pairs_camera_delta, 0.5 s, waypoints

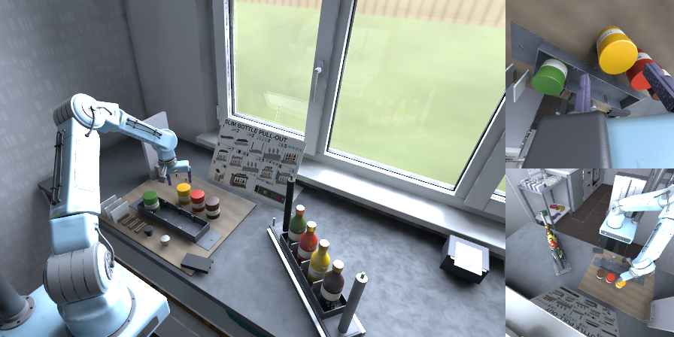R -331 55 1217, -2 81 59, 98 -12 19, 69. Base. Camera 886, 1 -81 -58

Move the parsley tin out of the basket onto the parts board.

position x=-116 y=+38 z=-35 rotation rx=-0.2 ry=-0.1 rz=+0.0 | base forward=+0 left=+0 turn_left=+0.0
